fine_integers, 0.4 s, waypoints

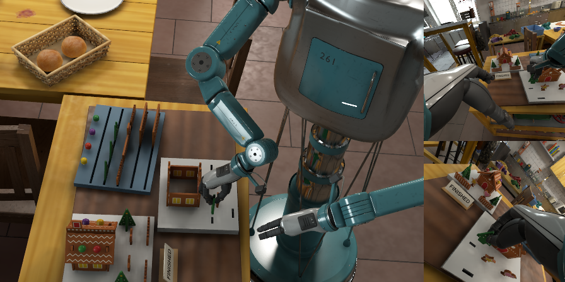R 440 -175 125, 0 -3 -100, 50 -87 2, 1, tips 15 38 124, 21 54 125, 4 54 126. L 499 45 241, -30 -40 -87, -79 61 -1, 96, tips 15 12 123, 21 -106 124, 4 -106 125. Base. Camera 1497 279 1624, -61 -28 -74, -49 87 8
44016,-17476,12499,30110,8050,-120,75,1499,3843,12422,2091,5415,12536,443,5423,12551,49870,4517,24147,11643,-23875,3198,9600,1511,1196,12310,2121,-10565,12425,410,-10618,12530,0,0,0

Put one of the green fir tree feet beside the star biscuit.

44143,-16974,9812,30115,8070,34,46,1699,4943,12022,2037,4730,12275,449,5089,12326,49876,4511,24145,11639,-23874,3204,9600,1511,1196,12310,2121,-10565,12425,410,-10618,12530,-9,-1,-1
